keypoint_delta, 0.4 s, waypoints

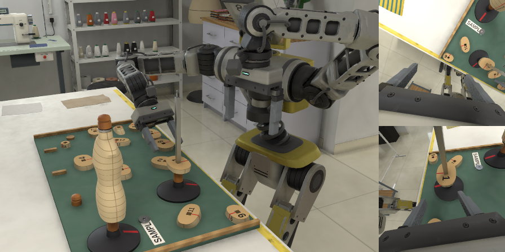R -63 498 1093, 45 67 -59, -79 0 -61, 73. L 130 326 836, 0 100 0, -67 0 74, 110. Base. Camera 613, 0 38 93, 100 0 0

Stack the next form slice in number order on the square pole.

R463537531522499596587499533 L500500500 B500500500
